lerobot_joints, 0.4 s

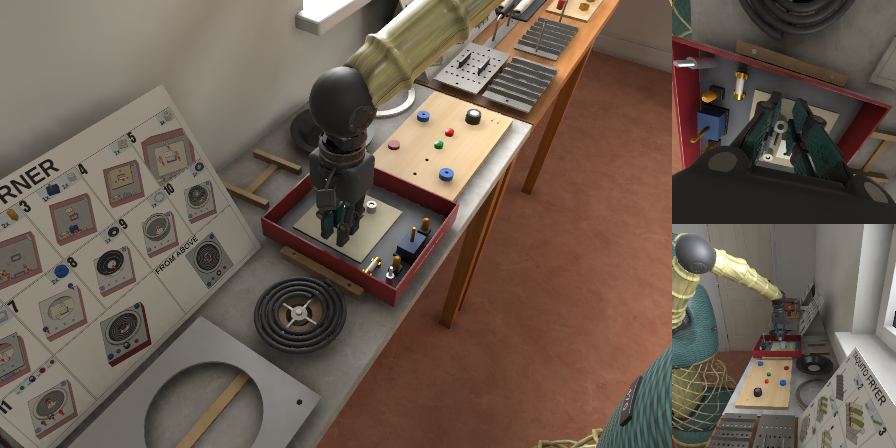R joints 132 28 49 114 -61 -62 -24, 645 -61 68, 0 0 -100, 100 -1 0, 17. Torso joints 464. Camera 355 396 664, 37 -57 -74, -83 -56 1
{"j1.pos": 131.8, "j2.pos": 28.1, "j3.pos": 49.3, "j4.pos": 114.5, "j5.pos": -60.7, "j6.pos": -61.9, "j7.pos": -23.9, "grip.pos": 15, "t1.pos": 464.5}

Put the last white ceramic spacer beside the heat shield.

{"j1.pos": 130.8, "j2.pos": 28.0, "j3.pos": 47.6, "j4.pos": 115.1, "j5.pos": -62.4, "j6.pos": -60.1, "j7.pos": -23.5, "grip.pos": 10, "t1.pos": 464.5}
